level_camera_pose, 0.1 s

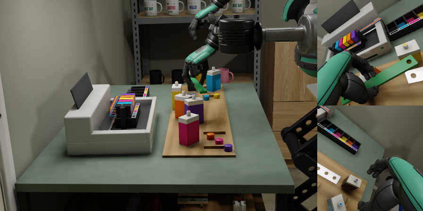R 179 284 1889, 1 100 0, -100 1 9, 63, tips 15 8 124, 23 86 126, 6 86 125, -10 40 66, -22 39 59. L 115 392 1547, 0 100 4, 99 -1 17, 18, tips 15 -29 124, 24 -62 126, 6 -62 125, -10 -41 57, -22 -40 52. Base. Camera 528, -1 29 96, 100 4 0
R545571722501600500400501509063t500500500i500500500m500500500r500500500l500500500 L529598637500600504599499517018t500500500i500500500m500500500r500500500l500500500 B500500500

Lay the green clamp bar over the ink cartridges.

Rl500500499 L518592634499600507599500511004t503476491i498513495m499510495r500499499
